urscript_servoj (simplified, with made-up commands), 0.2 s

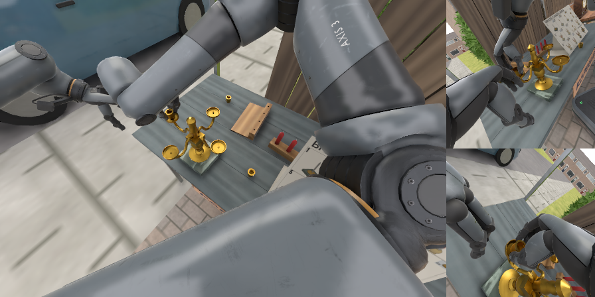R joints 111 37 -103 111 79 -86 135, 540 1 209, -2 -1 -100, 77 -63 -1, 25, tips 22 26 124, 25 68 124, 6 67 125, -14 42 57. L joints 74 63 -69 85 141 -72 -59, 553 128 205, -26 -19 -95, 0 98 -20, 67, tips 17 -5 124, 27 -88 125, 6 -88 125, -13 -41 67. Torso joints 600. Base. Head -23 59. Camera 113 -26 599, 47 -20 -86, -39 -92 0
right: servoj([1.9335, 0.6432, -1.8038, 1.9455, 1.3842, -1.4962, 2.3526])
right: rq_move(189)
right: set_thumb([0.022, 0.026, 0.124])
right: set_index([0.025, 0.068, 0.124])
right: set_middle([0.006, 0.067, 0.125])
right: set_ring([-0.014, 0.042, 0.057])
left: servoj([1.2910, 1.0992, -1.2097, 1.4800, 2.4547, -1.2582, -1.0279])
left: rq_move(77)
left: set_thumb([0.017, -0.005, 0.124])
left: set_index([0.027, -0.088, 0.125])
left: set_middle([0.006, -0.088, 0.125])
left: set_ring([-0.013, -0.041, 0.067])
set_torso([0.600])
set_base([0.000, 0.000, 0.0000])
set_head([-0.4000, 1.0323])

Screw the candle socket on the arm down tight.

right: rq_move(134)
right: set_thumb([0.018, 0.016, 0.124])
right: set_index([0.026, 0.080, 0.124])
right: set_middle([0.006, 0.078, 0.125])
right: set_ring([-0.014, 0.041, 0.062])
left: rq_move(76)
